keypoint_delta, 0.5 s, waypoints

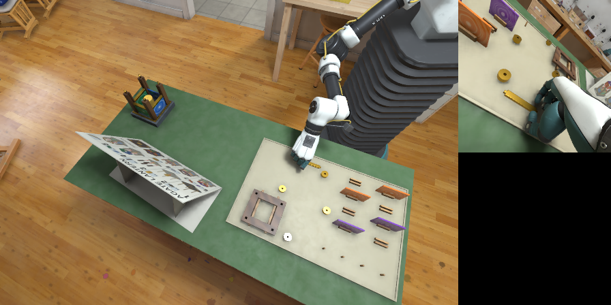R 261 809 388, 0 100 1, -42 0 -91, 8, tips 18 30 106, 18 64 108, 7 43 73, -10 40 65, -22 39 58. Base. Camera 823, -3 88 47, 100 4 0

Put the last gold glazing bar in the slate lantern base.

R539492483503500502499500494t500499500i500500500m500500501r500500501l500500501 B500500500
